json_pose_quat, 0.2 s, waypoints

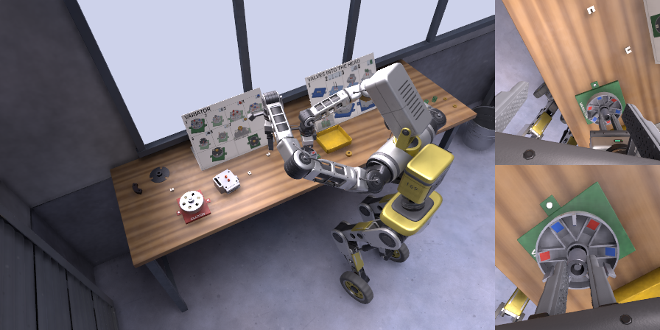R 434 131 92, 0 -1 -100, 78 -63 0, 22. L 471 308 285, 0 0 -100, 61 -80 0, 110. Base. Camera -298 1018 1371, 52 -38 -77, -67 -74 -9
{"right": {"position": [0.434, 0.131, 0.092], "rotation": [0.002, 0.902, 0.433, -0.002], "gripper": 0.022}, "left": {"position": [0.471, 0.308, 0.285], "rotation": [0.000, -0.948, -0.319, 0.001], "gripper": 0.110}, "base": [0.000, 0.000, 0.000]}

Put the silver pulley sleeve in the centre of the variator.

{"right": {"position": [0.434, 0.131, 0.074], "rotation": [0.002, 0.902, 0.433, -0.001], "gripper": 0.000}}
